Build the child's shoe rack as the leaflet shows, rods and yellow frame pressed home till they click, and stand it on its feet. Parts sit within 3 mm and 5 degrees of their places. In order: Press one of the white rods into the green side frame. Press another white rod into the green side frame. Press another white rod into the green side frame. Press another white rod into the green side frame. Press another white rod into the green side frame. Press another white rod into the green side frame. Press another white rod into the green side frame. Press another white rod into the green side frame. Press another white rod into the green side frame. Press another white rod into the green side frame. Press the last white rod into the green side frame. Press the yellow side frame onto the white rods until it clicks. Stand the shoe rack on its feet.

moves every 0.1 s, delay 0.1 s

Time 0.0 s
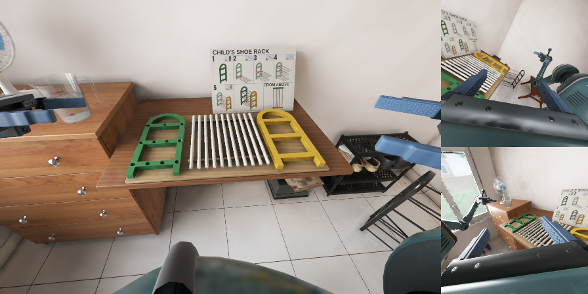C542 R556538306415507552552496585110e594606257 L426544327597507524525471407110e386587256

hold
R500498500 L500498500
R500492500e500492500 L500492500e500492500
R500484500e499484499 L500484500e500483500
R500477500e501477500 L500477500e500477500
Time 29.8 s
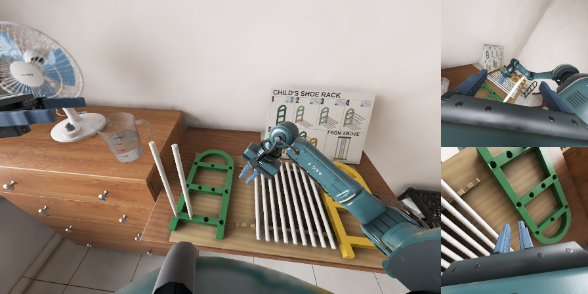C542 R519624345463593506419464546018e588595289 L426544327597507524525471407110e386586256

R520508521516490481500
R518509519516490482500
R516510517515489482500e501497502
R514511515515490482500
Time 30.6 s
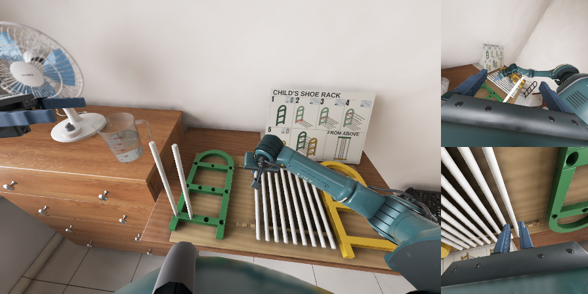C542 R532633359503591541401498511018e591591292 L426544327597507524525471407110e386586256

R500500500
hold
hold
hold
R500508500500501500500
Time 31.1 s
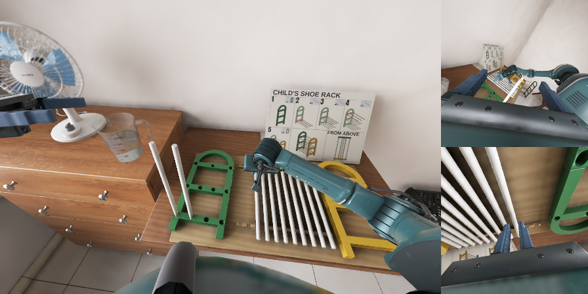C542 R532634359504591542400500510018e591591292 L426544327597507524525471407110e386587256

R500516500
R500519499
R500516500
R500512500
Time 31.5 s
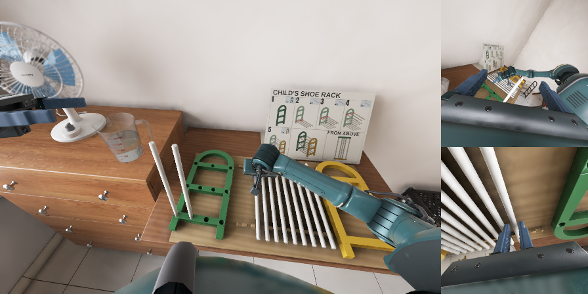C542 R532640359505591542401500511018e590592291 L426544327597507524525471407110e386587256

R500508500
hold
hold
R500500500
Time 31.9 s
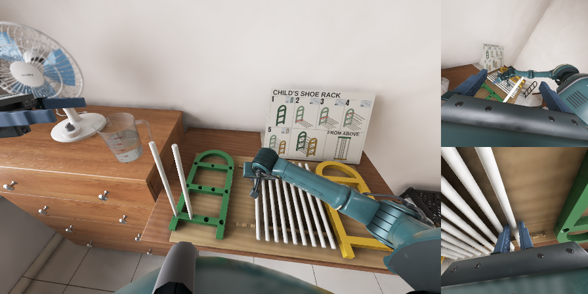C542 R532643359504591542401500511018e590593291 L426544327597507524525471407110e386586256

R500500500500500500483
hold
hold
hold
hold
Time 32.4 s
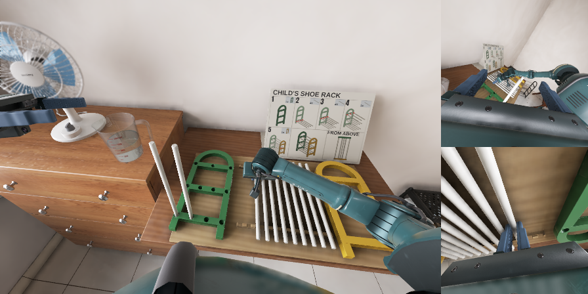C542 R532643359504591542401500511011e590593291 L426544327597507524525471407110e386587256

hold
R500491500
R499483500499501501500
R498478498497503504500e500498503
R497480496494506507500
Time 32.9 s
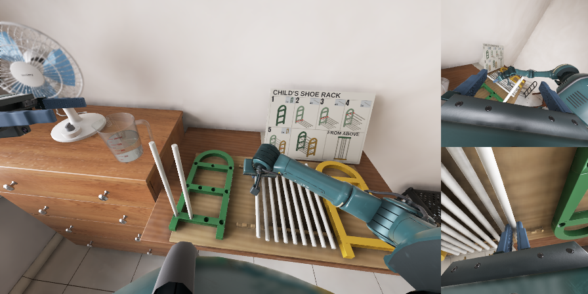C542 R532638359504591541401499512011e590592291 L426544327597507524525471407110e386586256

R496480493491510511500
R494479491488513515500
R491479487487515517500
R489479484487515517500
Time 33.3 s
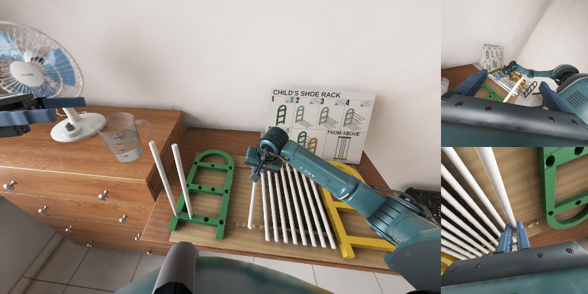C542 R530629356492596528405484528011e590591292 L426544327597507524525471407110e386586256

R487479481487515517500
R485479479486515517500
R483480476486514516500e495509493
R481480474487514516500
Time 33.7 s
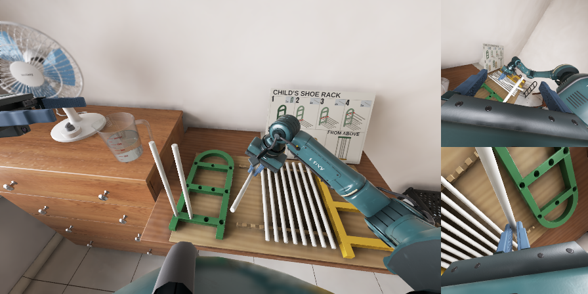C542 R523619346471595511422470555011e589594290 L426544327597507524525471407110e386586256

R479482472487515517500
R478484471487515517500
R476486470486515517500
R474488471486515517500e490519480
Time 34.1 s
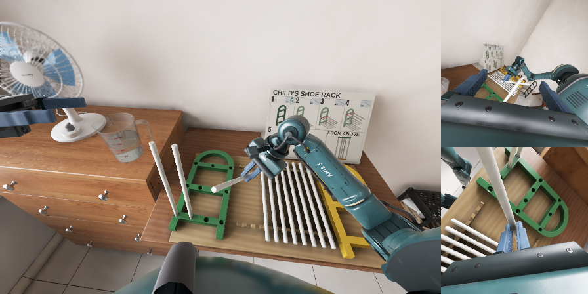C542 R515613336452588504442465574011e588598286 L426544327597507524525471407110e386586256

R474490472487515516500e488520477
R473492474487515516500e487520474
R473495476487514517500
R473497479487514517500
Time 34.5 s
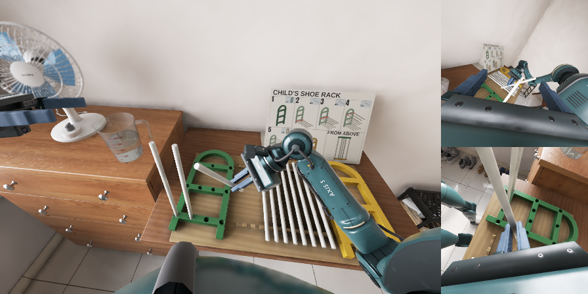C542 R504608324433574500468471590011e583606276 L426544327597507524525471407110e386587256

R474499482487515516500
R475501486487515516500
R476504490487515517500
R477506493487515516500e477513462
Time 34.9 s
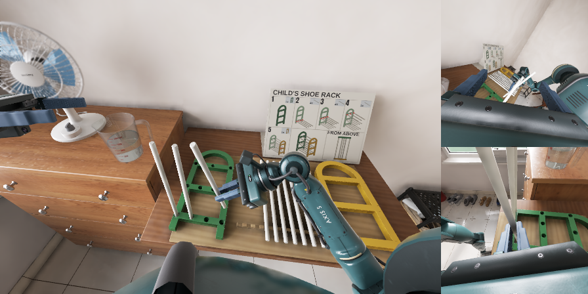C542 R493608317417556503494485599011e577613263 L426544327597507524525471407110e386587256

R479508497490512513500e477510469
R482508499493508509500
R489505500496504505500
hold
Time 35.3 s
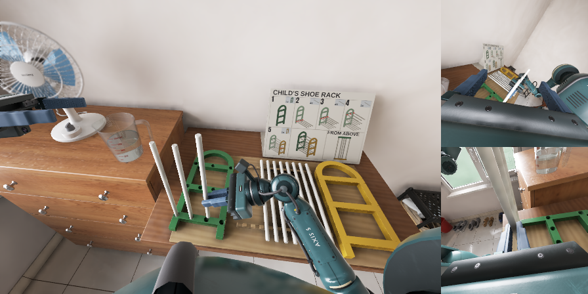C542 R485611316410541510511499599011e569617250 L426544327597507524525471407110e386586256

R500501500
hold
hold
R500505500
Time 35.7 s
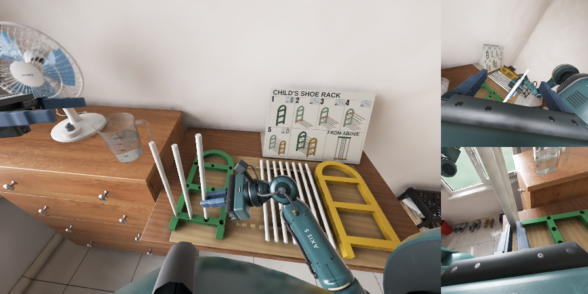C542 R485611316409541510511500599011e568617249 L426544327597507524525471407110e386586256

R500510499
R500512499
R500512500
R500513500
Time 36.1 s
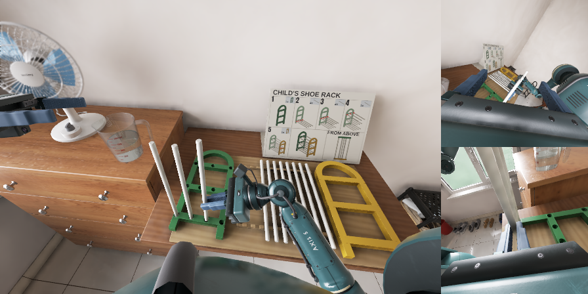C542 R485615316409541510511500599011e568617248 L426544327597507524525471407110e386586256

R500513500
R500512500
R500511500500500499500
R500514499500500497500
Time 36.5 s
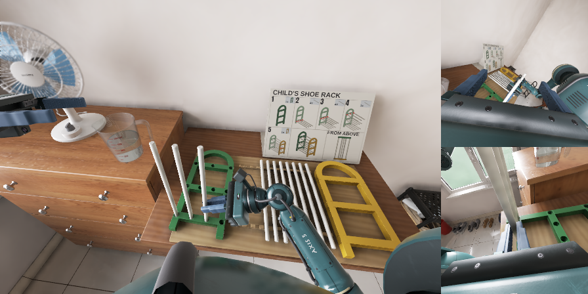C542 R485619316409540511511500599011e568617247 L426544327597507524525471407110e386587256

R500517499
hold
hold
R502511500498500497500
R502505500498500498500e497501498
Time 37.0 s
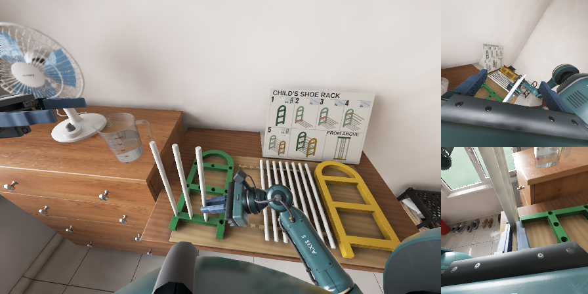C542 R484619316409539511511499599011e569617247 L426544327597507524525471407110e386587256

R502500501499500499500
R502495501
R501494501499500500500
hold
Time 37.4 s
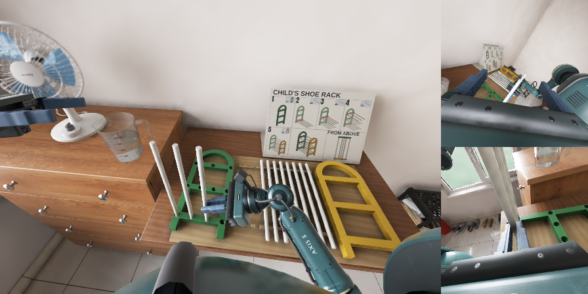C542 R485618316409540511511499599011e568617246 L426544327597507524525471407110e386586256

hold
hold
R500503500
R500505500501500500516
